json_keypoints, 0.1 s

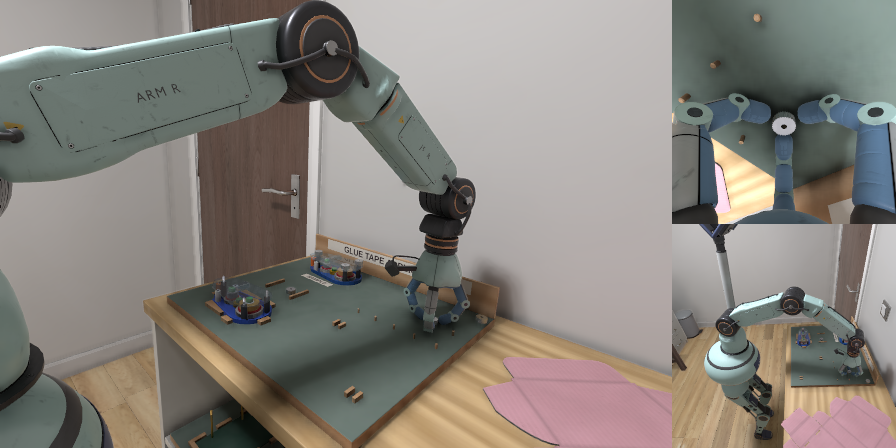R 613 -129 18, 0 1 -100, 94 35 0, 29, tips 0 -23 133, 20 12 132, -19 11 132. Base. Camera 15 -418 357, 72 66 -23, 68 -73 4
{"arm": {"points": [613.4, -130.3, 137.6, 590.0, -137.9, 17.6, 635.9, -120.7, 17.6], "thumb": [0.0, -22.6, 132.8], "index": [19.7, 11.6, 132.3], "middle": [-19.2, 10.9, 132.1]}, "base": [0.0, 0.0, 0.000]}

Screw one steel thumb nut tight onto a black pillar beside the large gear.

{"arm": {"points": [613.3, -130.4, 137.7, 594.3, -136.3, 17.7, 631.4, -122.4, 17.7], "thumb": [0.0, -17.5, 132.7], "index": [15.5, 9.4, 133.2], "middle": [-15.1, 8.8, 133.1]}, "base": [0.2, 0.0, 0.000]}
